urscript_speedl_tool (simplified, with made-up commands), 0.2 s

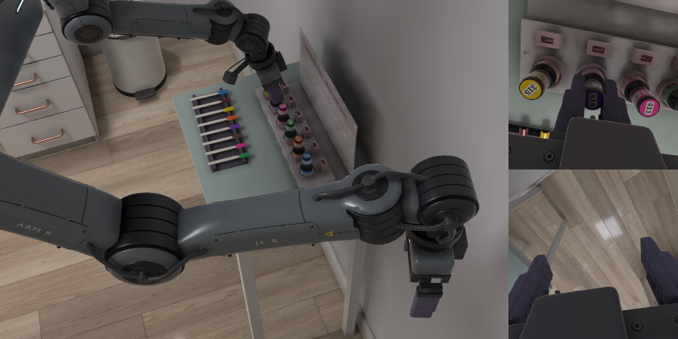R 176 806 415, 0 100 0, -7 0 -100, 94. L -26 1085 1068, 20 98 7, 30 0 -95, 20. Base. Camera 1162, -6 79 61, 100 7 0

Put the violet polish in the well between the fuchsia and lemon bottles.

right: speedl(in_tool([0.000, 0.000, 0.000, 0.00, 0.00, 0.00]), a=5)
right: rq_move(0)
left: speedl(in_tool([-0.004, 0.001, 0.005, 0.00, 0.00, 0.00]), a=5)
left: rq_move(159)
set_base([0.000, 0.000, 0.00])
